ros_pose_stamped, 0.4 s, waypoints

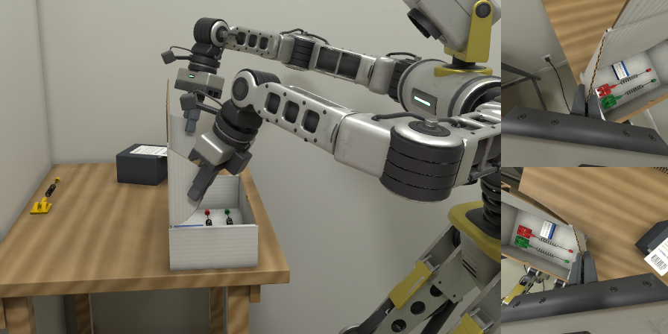R 550 -215 189, 26 18 -95, 57 -82 0, 2. L 541 121 155, 43 -29 -85, -56 -83 0, 2. Base. Camera 562 1063 485, -11 -95 -29, -99 11 1
right_pose: {position: {x: 0.5497, y: -0.2152, z: 0.1894}, orientation: {x: -0.942, y: -0.298, z: -0.150, w: 0.046}}
right_gripper: {position: 0.0023}
left_pose: {position: {x: 0.5412, y: 0.1212, z: 0.1554}, orientation: {x: 0.920, y: -0.285, z: 0.258, w: 0.077}}
left_gripper: {position: 0.0022}
base: {forward: 0.0000, left: 0.0000, turn_left: 0.000}

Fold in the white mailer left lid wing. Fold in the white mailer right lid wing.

right_pose: {position: {x: 0.5436, y: -0.2013, z: 0.1894}, orientation: {x: -0.976, y: -0.155, z: -0.154, w: 0.023}}
right_gripper: {position: 0.0030}
left_pose: {position: {x: 0.5339, y: 0.1050, z: 0.1553}, orientation: {x: 0.953, y: -0.143, z: 0.263, w: 0.038}}
left_gripper: {position: 0.0030}
